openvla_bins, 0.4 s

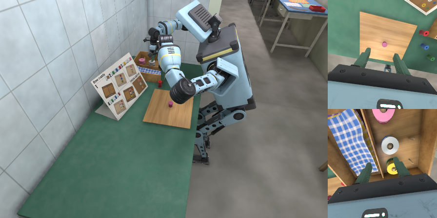R -85 -447 1630, -4 73 68, 23 -65 72, 62. L 1 -206 1142, -4 73 68, 21 -66 72, 65. Base. Camera 912, 3 -73 -68

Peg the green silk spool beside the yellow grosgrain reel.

185 149 106 127 129 126 136 128 128 128 128 128 128 150 128 128 128
